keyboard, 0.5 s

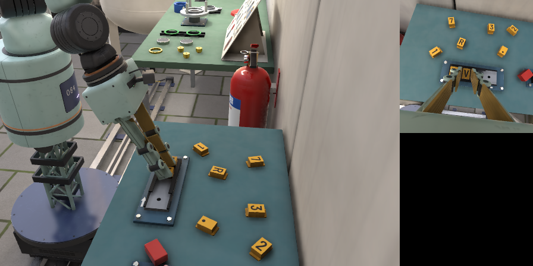R -84 512 645, 42 91 -5, -12 0 -99, 31. Base. Camera 562, 0 55 83, 100 0 0

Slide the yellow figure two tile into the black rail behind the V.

> d1 r15 s2 z11
